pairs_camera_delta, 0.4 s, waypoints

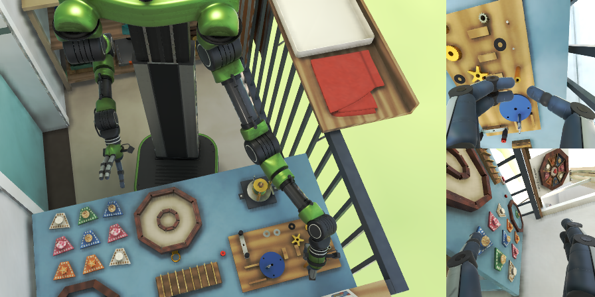R -420 122 1628, 5 95 -31, -23 -29 -93, 126, tips 0 -75 146, 12 74 147, -12 74 147. L 316 425 1569, -4 45 89, -4 89 -45, 18, tips 0 18 129, 12 -17 131, -12 -17 131. Base. Camera 1674, 3 -45 -89

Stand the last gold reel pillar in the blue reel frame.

R: position x=+0 y=+0 z=+0 rotation rx=+0.0 ry=+0.1 rz=+0.0 thumb thumb_x=+0 thumb_y=+0 thumb_z=+0 index index_x=+0 index_y=+0 index_z=+0 middle middle_x=+0 middle_y=+0 middle_z=+0 | L: position x=+1 y=+11 z=+29 rotation rx=+0.4 ry=+0.3 rz=-0.2 grip=-1 thumb thumb_x=+0 thumb_y=+0 thumb_z=+0 index index_x=+0 index_y=+0 index_z=+0 middle middle_x=+0 middle_y=+1 middle_z=+0 | base forward=+0 left=+0 turn_left=+0.0
